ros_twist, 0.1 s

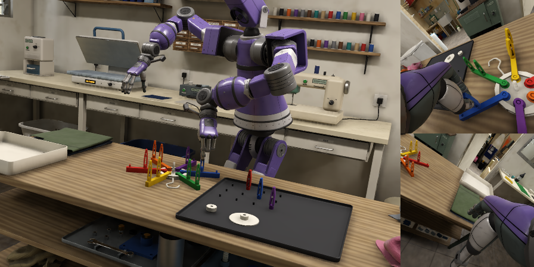R 371 -390 222, 0 0 -100, 95 30 0, 96, tips 15 -12 123, 21 106 124, 4 106 125, -13 107 122. L 445 225 78, 2 3 -100, -53 -85 -4, 0, tips 15 -37 124, 16 -57 126, 7 -45 63, -10 -38 59. Base. Camera 1404 1348 489, -63 -75 -22, -78 62 9

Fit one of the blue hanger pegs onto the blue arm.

right_twist: {linear: {x: 0.000, y: 0.000, z: 0.000}, angular: {x: 0.00, y: 0.00, z: 0.00}}
right_gripper: {position: 0.096}
right_thumb: {thumb_x: 0.000, thumb_y: 0.000, thumb_z: 0.000}
right_index: {index_x: 0.000, index_y: 0.000, index_z: 0.000}
right_middle: {middle_x: 0.000, middle_y: 0.000, middle_z: 0.000}
right_ring: {ring_x: 0.000, ring_y: 0.000, ring_z: 0.000}
left_twist: {linear: {x: 0.002, y: -0.003, z: -0.026}, angular: {x: 0.00, y: 0.00, z: 0.00}}
left_gripper: {position: 0.000}
left_thumb: {thumb_x: 0.000, thumb_y: 0.000, thumb_z: 0.000}
left_index: {index_x: 0.000, index_y: 0.000, index_z: 0.000}
left_middle: {middle_x: 0.000, middle_y: 0.000, middle_z: 0.000}
left_ring: {ring_x: 0.000, ring_y: 0.000, ring_z: 0.000}
cmd_vel: {linear: {x: 0.000, y: 0.000}, angular: {z: 0.00}}
